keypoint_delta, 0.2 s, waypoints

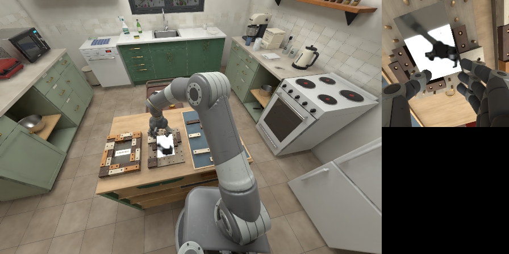R -208 727 523, -6 100 1, -99 -6 16, 55, tips 0 -40 176, 30 37 178, 0 37 178, -30 38 179. Base. Camera 815, 0 78 63, 100 0 0

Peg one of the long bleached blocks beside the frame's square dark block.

R532499503495500492509501512t500503500i500498500m500498500r500498500
